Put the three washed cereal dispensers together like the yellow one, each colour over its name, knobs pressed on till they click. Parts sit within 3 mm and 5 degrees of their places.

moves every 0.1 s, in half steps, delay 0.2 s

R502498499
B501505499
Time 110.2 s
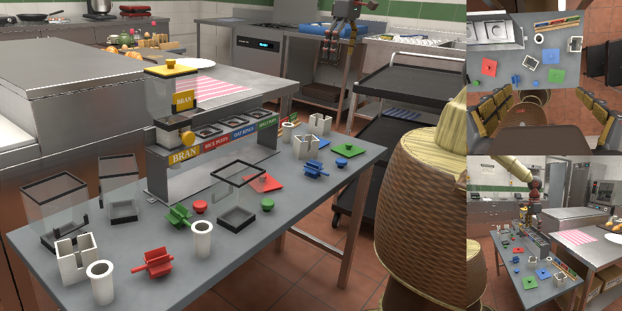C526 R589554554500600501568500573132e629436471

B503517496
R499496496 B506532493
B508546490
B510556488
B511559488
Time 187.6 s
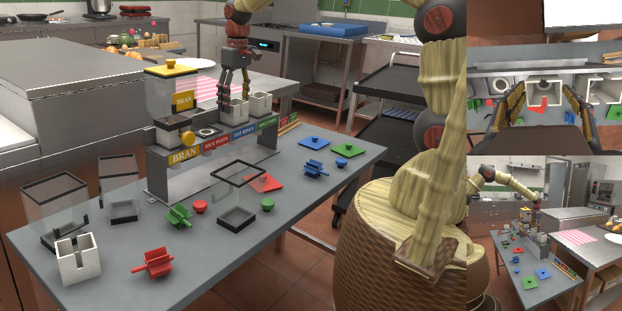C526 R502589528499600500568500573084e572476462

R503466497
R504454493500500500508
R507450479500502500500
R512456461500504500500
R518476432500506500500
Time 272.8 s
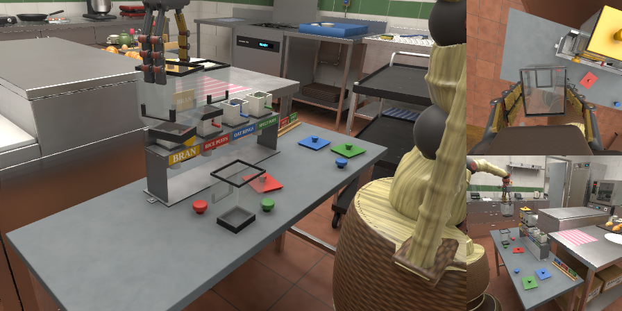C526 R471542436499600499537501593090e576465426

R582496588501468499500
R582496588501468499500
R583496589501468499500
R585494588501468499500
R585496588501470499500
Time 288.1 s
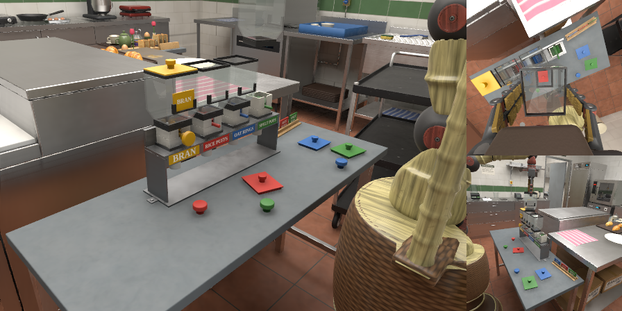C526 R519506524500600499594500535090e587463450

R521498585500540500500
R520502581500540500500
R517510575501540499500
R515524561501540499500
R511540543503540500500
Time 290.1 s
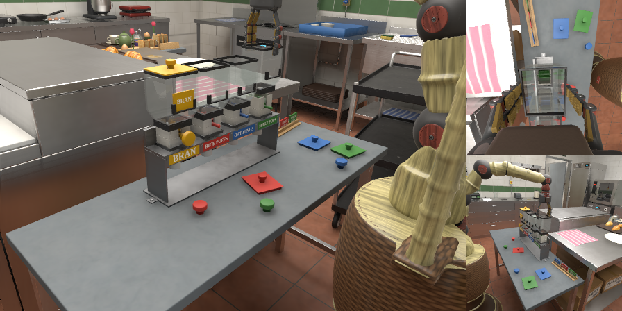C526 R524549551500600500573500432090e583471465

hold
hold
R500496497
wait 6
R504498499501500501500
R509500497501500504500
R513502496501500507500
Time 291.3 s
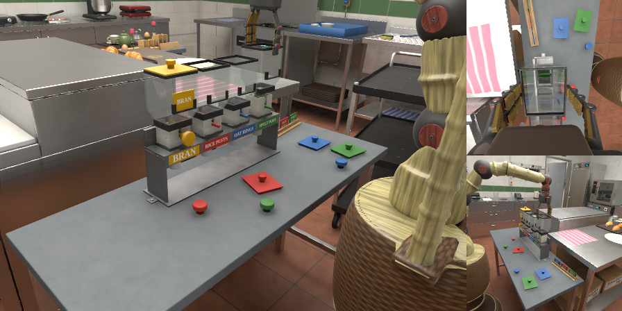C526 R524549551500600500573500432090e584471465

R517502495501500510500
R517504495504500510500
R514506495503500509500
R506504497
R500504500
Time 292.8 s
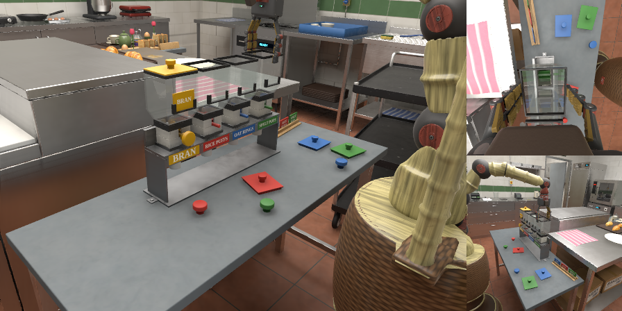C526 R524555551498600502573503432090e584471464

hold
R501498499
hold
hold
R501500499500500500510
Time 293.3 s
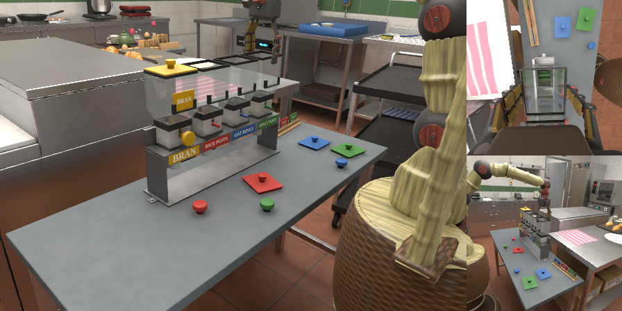C526 R524555551500600502573501432090e583472464

hold
hold
hold
hold
hold
hold
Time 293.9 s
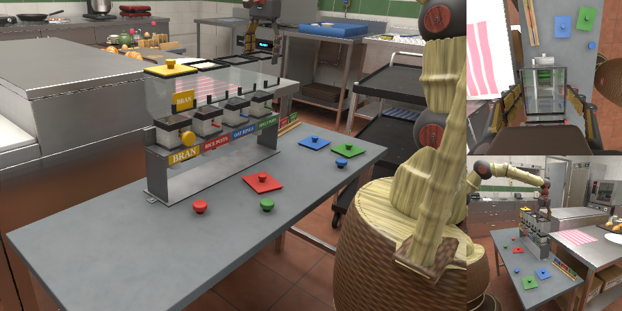C526 R524556551500600501573501432097e583472465

hold
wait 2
R501492499
R501484499
R503468497500498500500
R504454499500496500460
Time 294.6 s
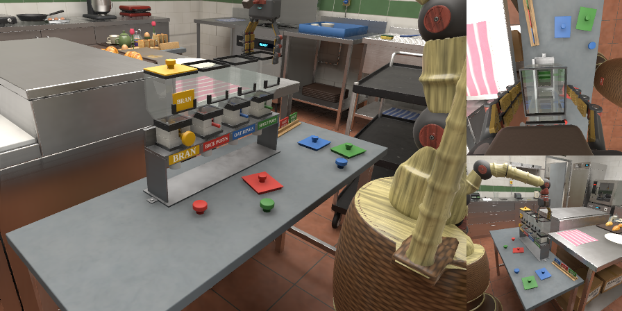C526 R524555551500600501573501432100e583472464

R507436502500492500460
R513426504500488500460
R530428510500482500500
R551444518500478500460
R576466530499476499460
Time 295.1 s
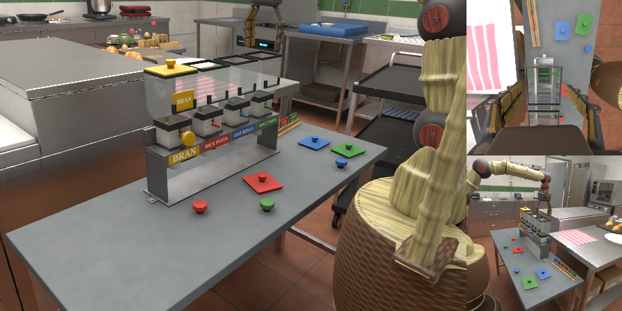C526 R525542551500600502578501437092e585470464

R591488537499474499465
R591516537500474500500
R583538531500474500500
R567564524499476499500
R555582519500476500500
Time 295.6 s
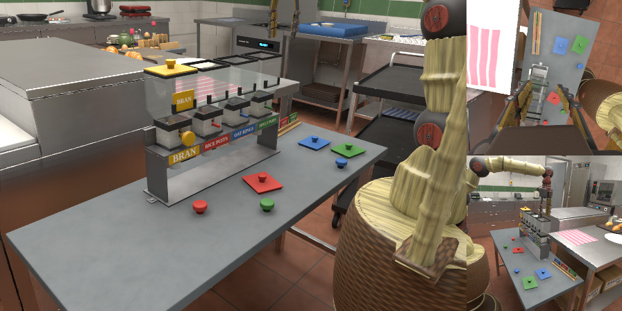C526 R544538559499600501590501456048e592469465

R545596515501474499500
R544600513501474499500
R542602512501474499500
R541602513500476500500
R541600513500476500500
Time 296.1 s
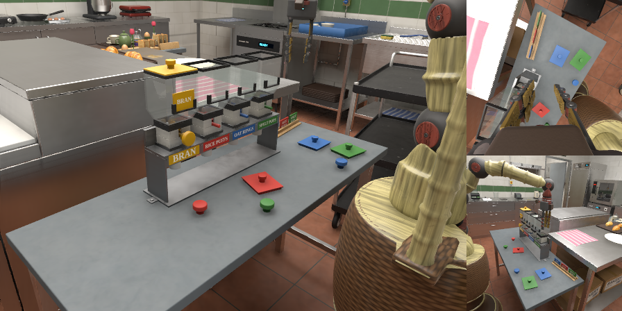C526 R557561564500600501597500477045e595472469

R541602513500474500500
R544602513503474500500
R542602512503474500500
R542600512500476500500
R541600513500476500500
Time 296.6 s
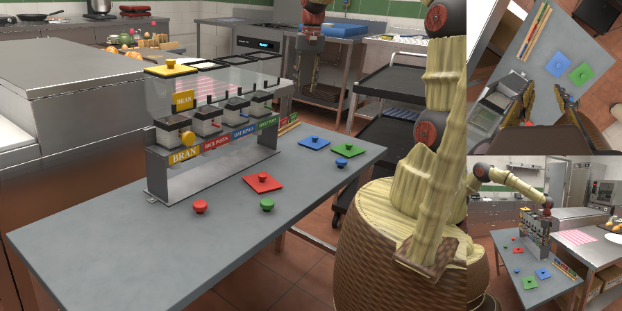C526 R568588569500600500600500499045e596478478

R542602515500474500500
R541600513503474500500
R537590512503478500500
R531576509501480499500
R523554506501486499500
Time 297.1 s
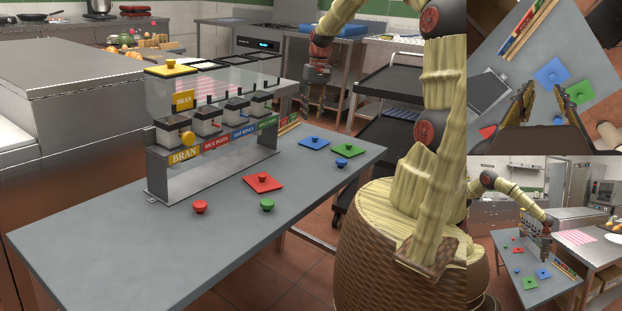C526 R578614573499600500598501521045e598488489

R514532503501490499500
R506512500
hold
hold
hold
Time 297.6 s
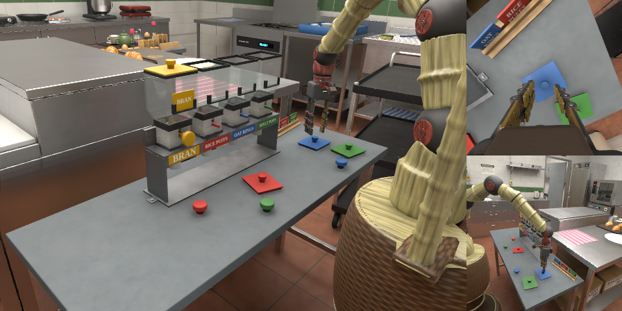C526 R582625575500600500595500530045e598492493

hold
hold
hold
R499494499
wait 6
R501502496
R501508496500500503500
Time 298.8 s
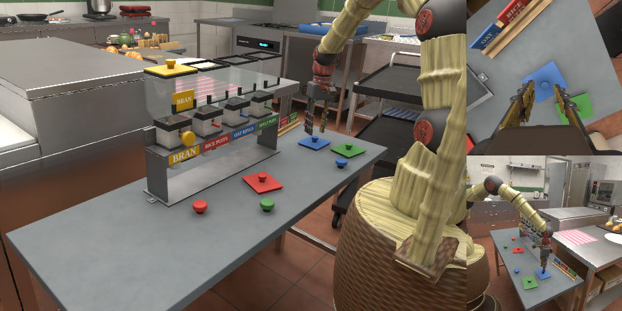C526 R582625575500600500595500530045e598492493

R503518497
R503526500
R501532499
R500530497
R501520496
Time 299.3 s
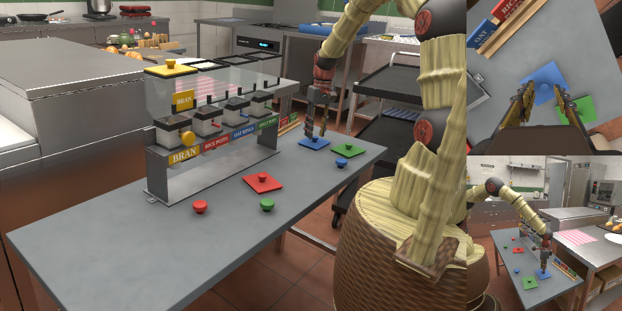C526 R583631575499600500595501530045e598495496

R500512497
hold
R500500497
hold
R500498497500500500475
hold
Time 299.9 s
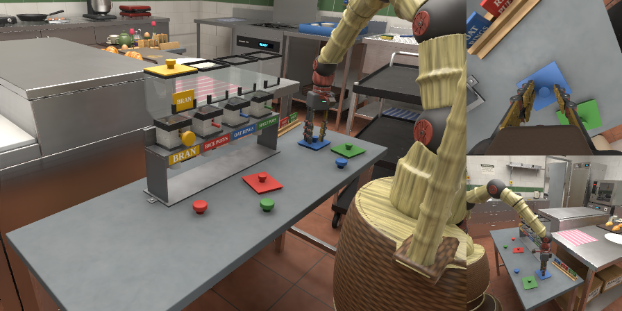C526 R583634575499600500596501530045e598497497

hold
hold
hold
hold
hold
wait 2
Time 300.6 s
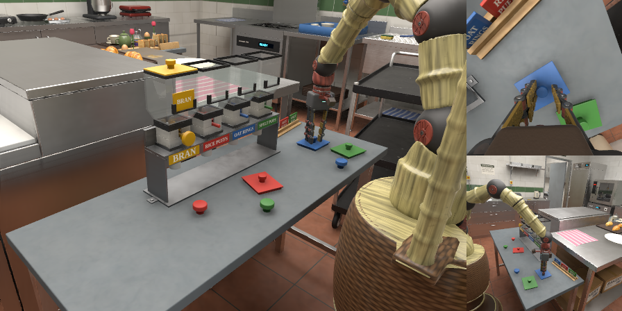C526 R583634575499600500596501530027e598497497

hold
R500498497500500500495
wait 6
R500490497
R499478496
R494454491
R489432486
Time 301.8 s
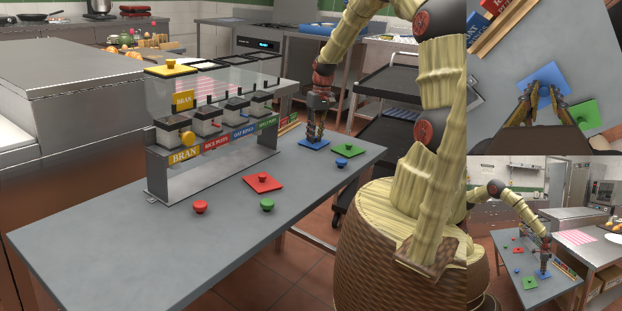C526 R583633575499600500596501530024e598496497

R481408480
R474394473
R469386468
R469386466
R469386466
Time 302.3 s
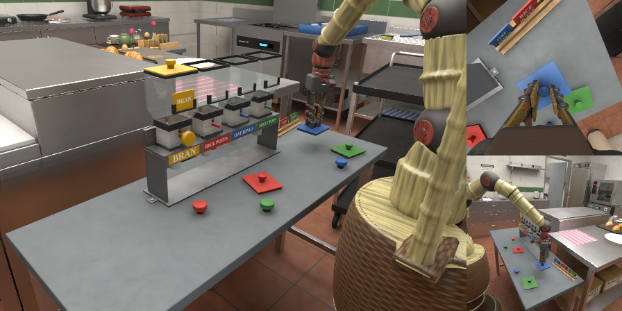C526 R578612569499600501595500530024e598484484

R469386468
R468384467
R468384467
R469384466
R469384466
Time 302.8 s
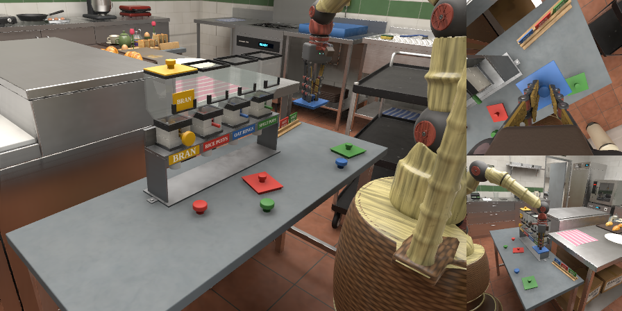C526 R570584561499600501595500530024e598473469

R468384467
R467384466500498500500
R467384466
R467386466
R462396464
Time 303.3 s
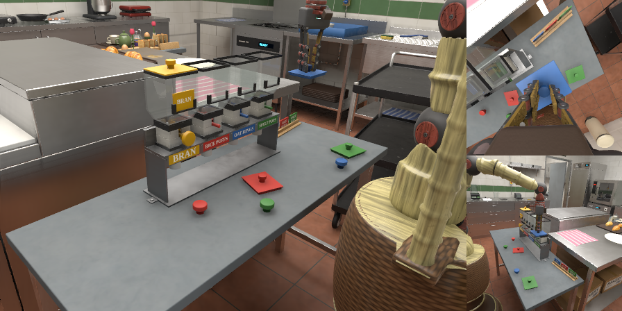C526 R562556553499600501595500531024e599466456

R453408462
R438430457
R424452451
R409476446
R399488445
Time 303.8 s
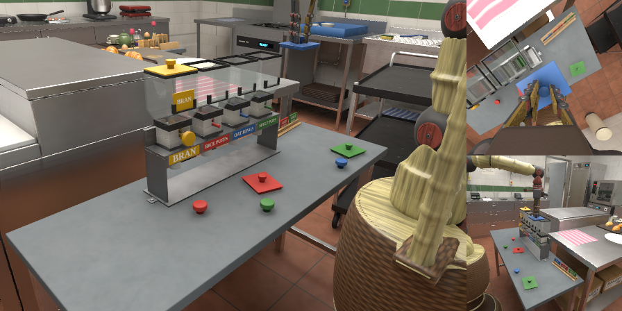C526 R549536543500600501595500530024e598463450

R395498446
R396500450
R396508464
R396516478499498501500
R402522497
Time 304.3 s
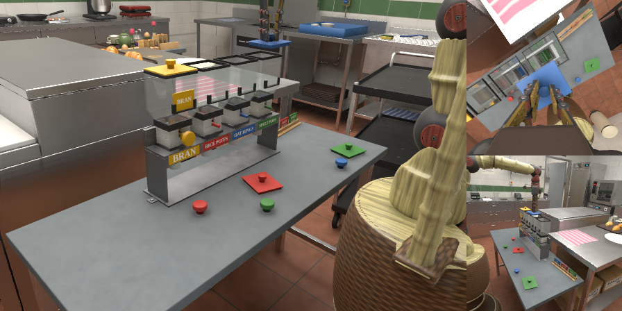C526 R522536530500600501595500530024e589464450

R415524507
R440516510
R465508506
R487500504
hold
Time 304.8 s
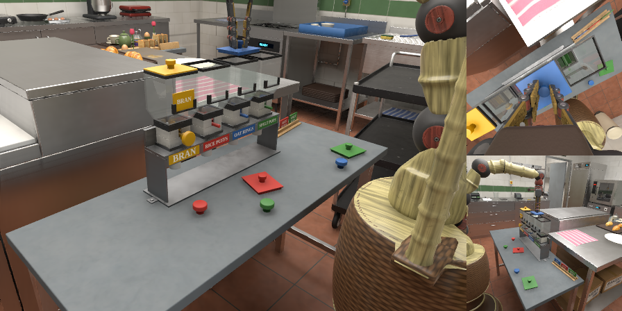C526 R503541531500600500595500531024e578470457

hold
hold
hold
R504498501
R506498503
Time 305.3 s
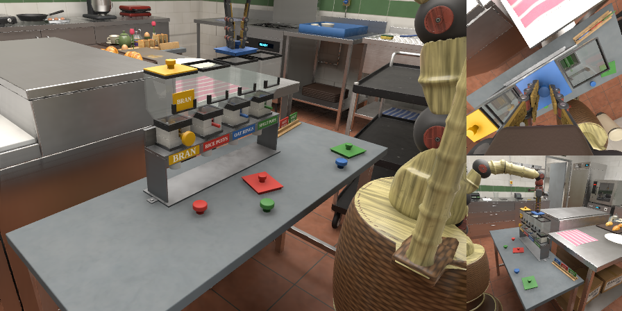C526 R502541531499600500595500531024e577470457

R507498502
hold
hold
hold
hold
hold
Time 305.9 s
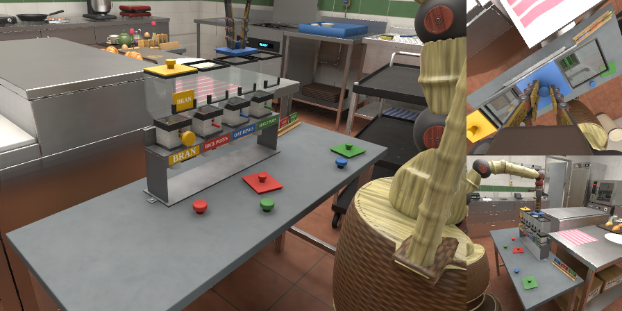C526 R503541531500600500595500531024e577470457

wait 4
R504496499
hold
hold
hold
R503496497501500501500
R503498494504502501500
R503500489507502502500
R503504486510502502500
R503506486510502502500
R504506487508502503500
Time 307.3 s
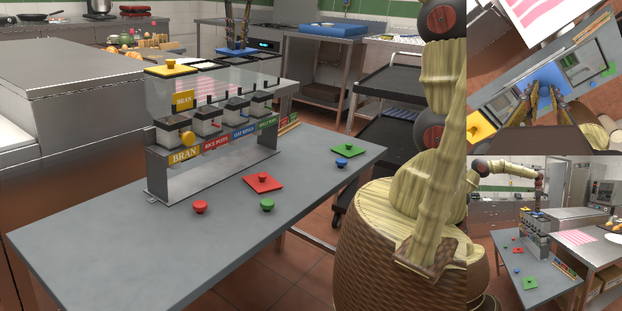C526 R503542530499600503595500530024e579468454

R503506492
R503504494
R503504497
R503502497
R503502497497500500500
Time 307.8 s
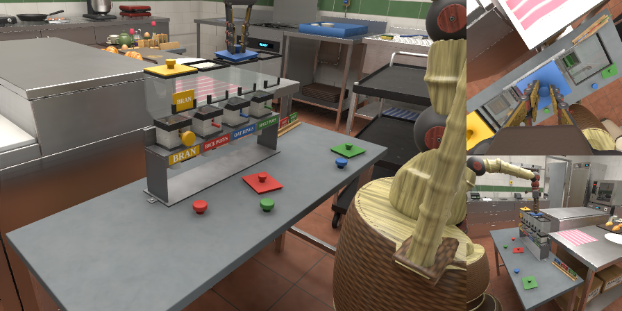C526 R503544528498600508596500529024e581467451

R504502499494500500500
R504504501493500498500
R503506503493500498500
R503504503494500500500
R504500501496500501500
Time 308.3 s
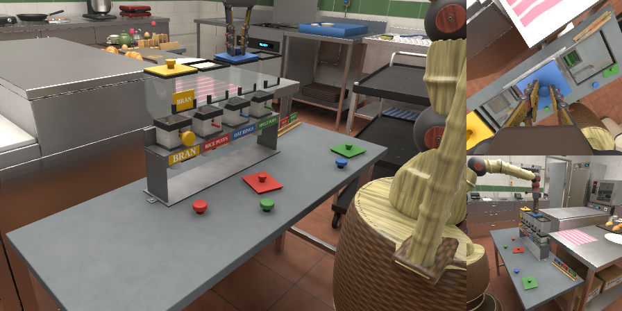C526 R503546527498600505596500529024e580468453

hold
hold
hold
R503498500500500500514
hold
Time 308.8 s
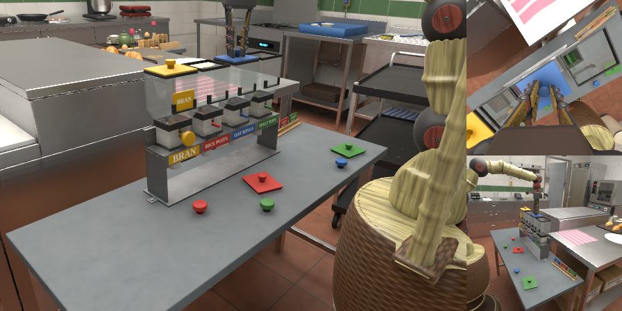C526 R503547528498600502596501529024e579469454

hold
R503496500
hold
hold
hold
hold
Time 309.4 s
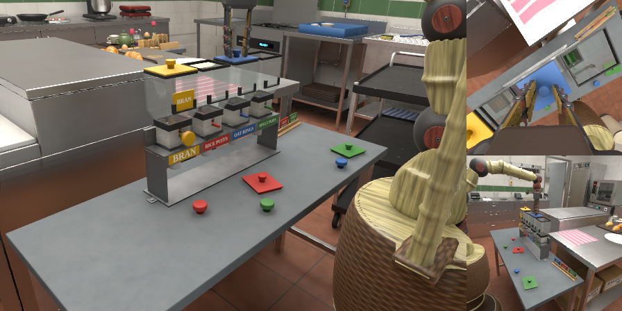C526 R503547528498600502596501529038e579469454

R503492500
R503482500
R506466500
R510454502500498500507
R525448506
R545452512500496500500
R573462521500494500500
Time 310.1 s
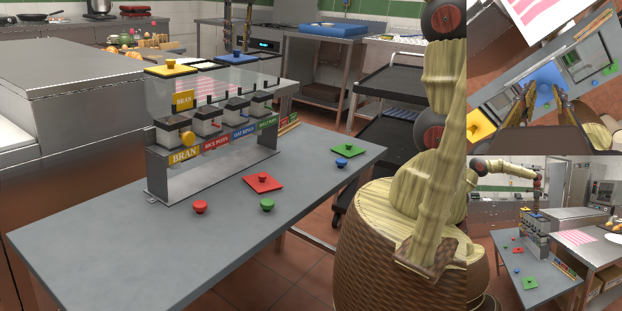C526 R503540528498600502595501530038e581468454

R594476526499494499500
R610488530499494499500
R614496532499492499500
R614500532500492500500
R611506532501492499500
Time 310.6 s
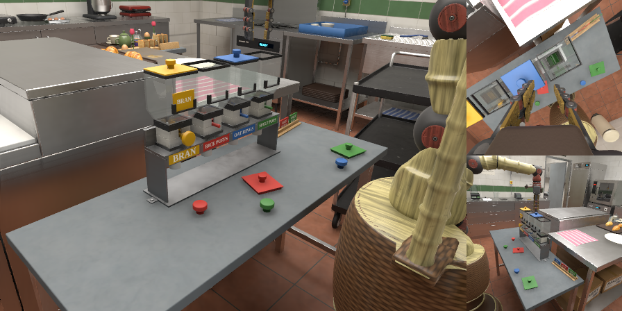C526 R524534534498600501594501535045e591464450

R606522529500494497500
R597540526500494497500
R583562523500494497500
R576578521501492499500
R570588518500492497500
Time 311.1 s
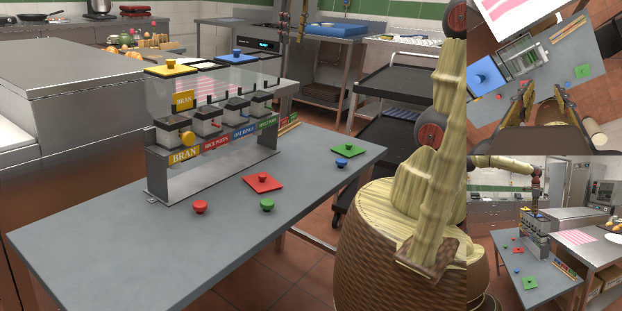C526 R550540541498600501591501541045e599463448

R569590517500492500500
R569592517500494500500
R570592515501494499500
R569592517501492499500
R569590517501492499500
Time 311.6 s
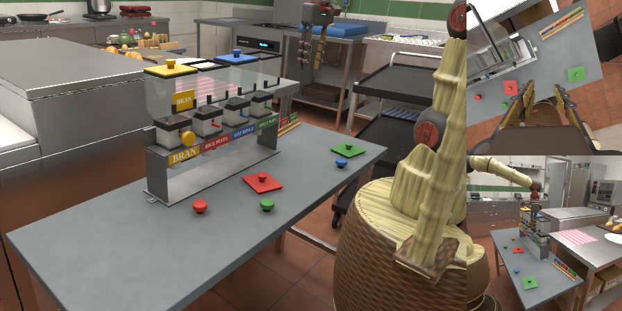C526 R567563547498600500589501546045e602465452

R569592517500494497500
R569590517501494499500
R568592515501492499500
R569590517501492499500
R566592517501492499500
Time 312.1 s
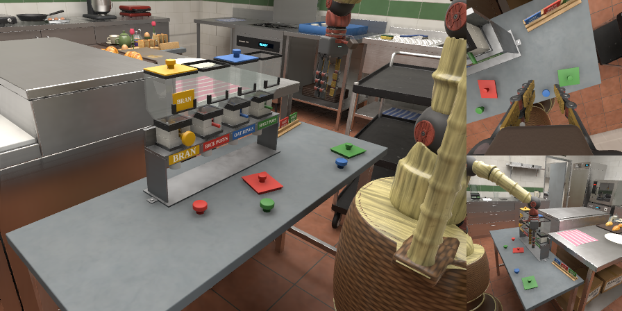C526 R585587552499600500586501552045e605470462

R566592517500494500500
R566590517500494500500
R566588517501494499500
R562582515501492499500
R552570511501494499500
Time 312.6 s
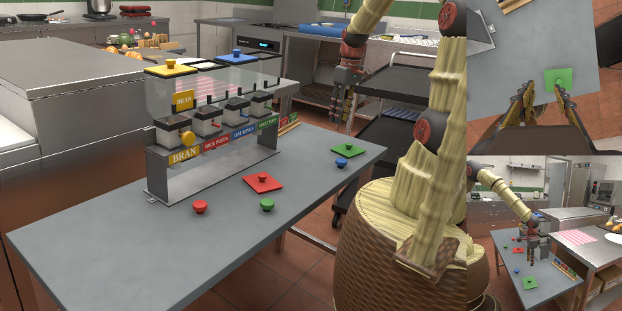C526 R602611556499600499582502557045e609479476

R537548509501496499500
R524528505
R510512502
hold
hold
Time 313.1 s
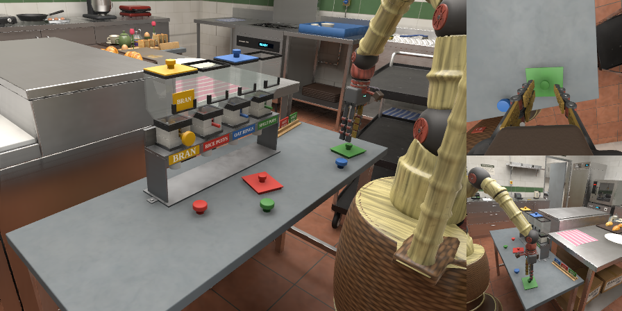C526 R612625559499600499580501560045e613485484

hold
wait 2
R497496497
Re497492508
R497496497
hold
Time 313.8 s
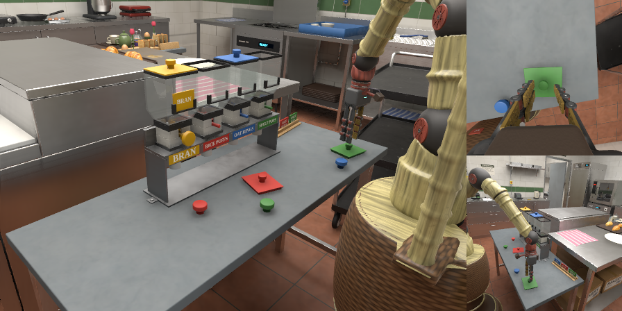C526 R612625559500600500580501560045e612484484

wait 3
R500496497
hold
hold
R500500497
R500508497
R499518499
R499528499501498499500
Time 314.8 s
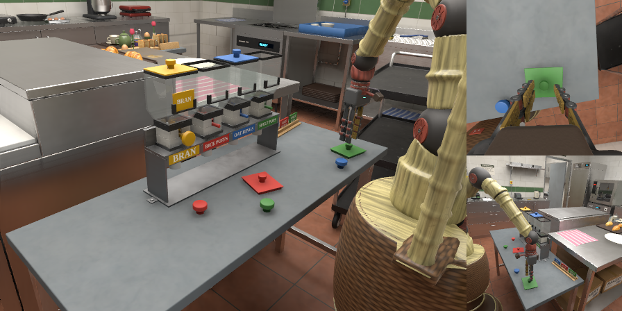C526 R612626559500600500580501560045e612484485

R499532499
R499530496
R500522497
R500512497
hold
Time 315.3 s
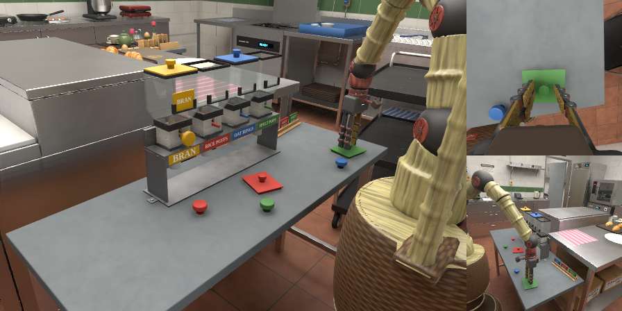C526 R612633559500600500580500561045e612488488

hold
R500500497
R500500497500500500475
hold
hold
hold
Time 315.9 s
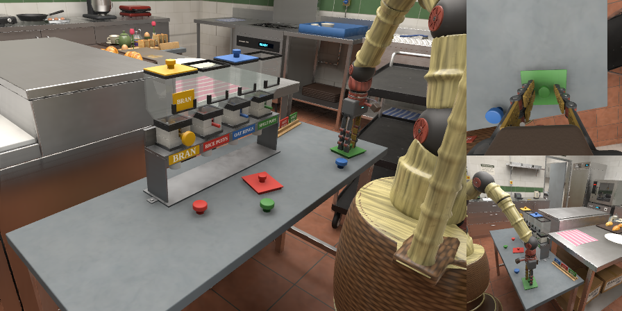C526 R612635559500600500580500561045e612489489

hold
hold
hold
hold
hold
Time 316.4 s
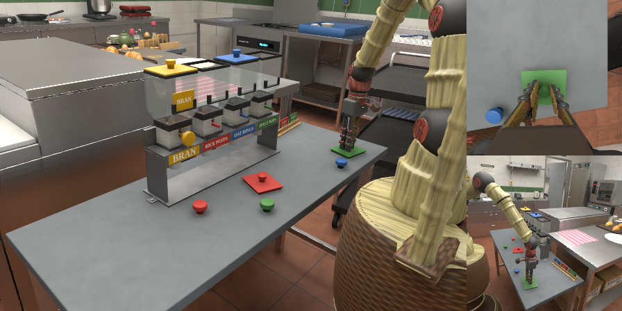C526 R612635559500600500580500561024e612489489

R500498497500500500495
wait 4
R499490499
R496478499
R487456498
R479436495
R465414495500498500500
R453400495500496500500
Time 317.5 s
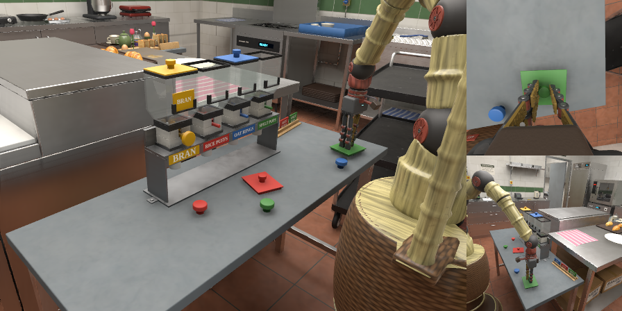C526 R610630560500600501580499561024e611485485

R446392496500496500500
R445392495499496501500
R443392496499496501500
R442392495499496501500
R441390496500496500500
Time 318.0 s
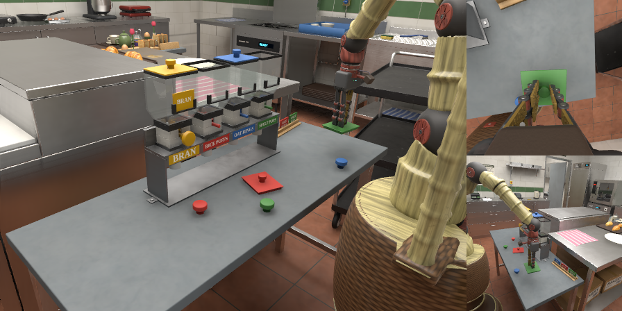C526 R598605558500600501578499563024e607475472

R441390496500496500500
R442392495499496501500
R442392495499496501500
R442392495499496501500
R441390496500496500500
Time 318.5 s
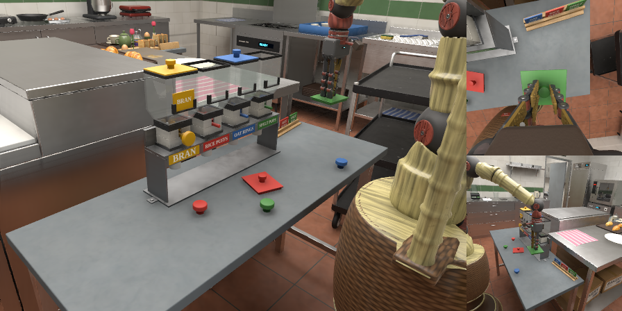C526 R583579557500600501575499566024e603469462

R442392495500496500500
R442392495500494500500
R442394495
R439400495499496501500
R429416493499496501500
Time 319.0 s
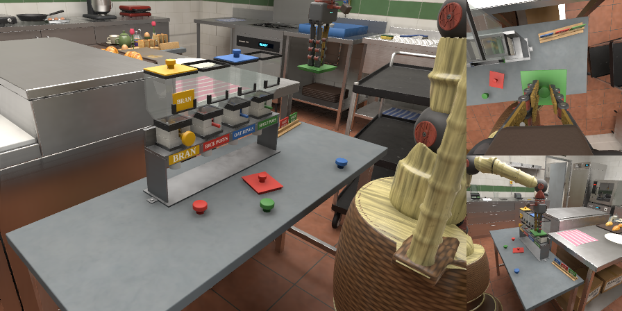C526 R569552556501600501573499569024e600466458

R418434493500496500500
R404458493500496500500
R393478493501496501500
R388496491500496503500
R393504490500496503500
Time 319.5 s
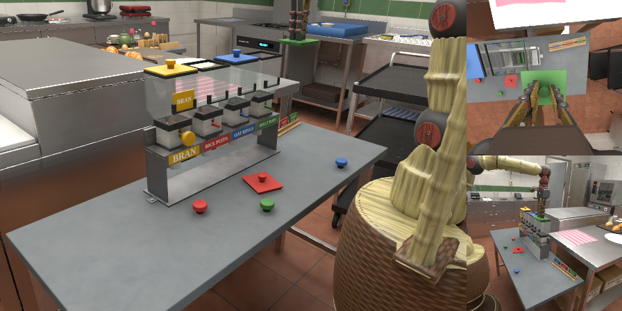C526 R548536555501600500571499571024e592467462

R412514490499496501500
R435522493501496501500
R463524497
R485520496501498501500
R499510499
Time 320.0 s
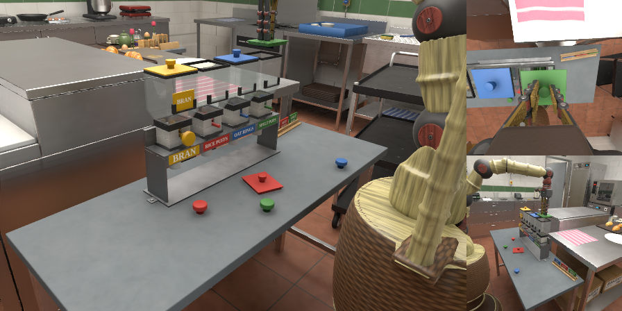C526 R525539554501600500568499573024e583471466

hold
R503498500
hold
hold
hold
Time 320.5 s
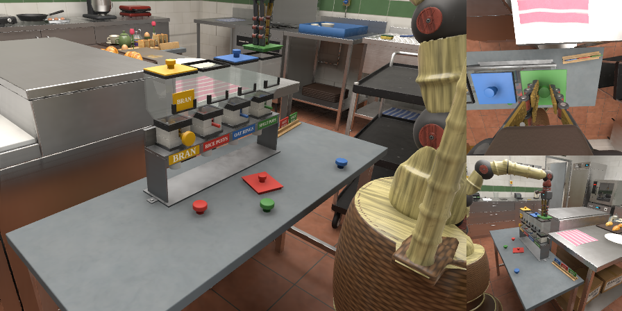C526 R524542554500600501568499574024e583471467

hold
R504498499
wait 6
R501496496501500501500
R502498493504500501500
R502500487506500503500
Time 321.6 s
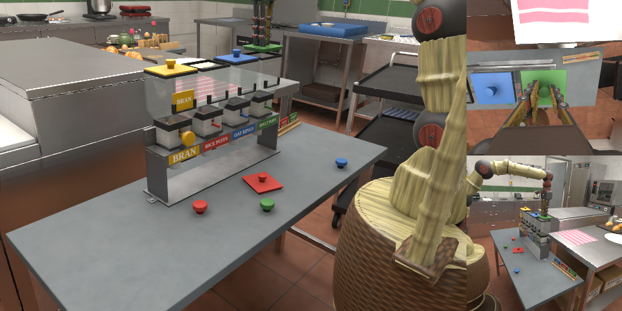C526 R524542554500600501568499574024e583471466

R500502483508500503500
R499504484508498503500
R499504487506498503500
R500504492
R501504496
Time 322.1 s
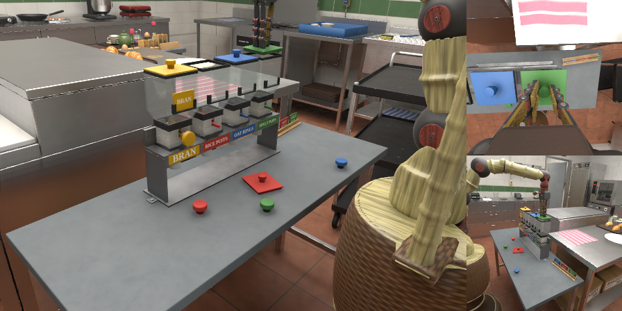C526 R524543551498600506567496574024e586469461

R503504497497500500500
R503504497496500499500
R503504500494500500500
R501506501494500500500
R501506501494500500500
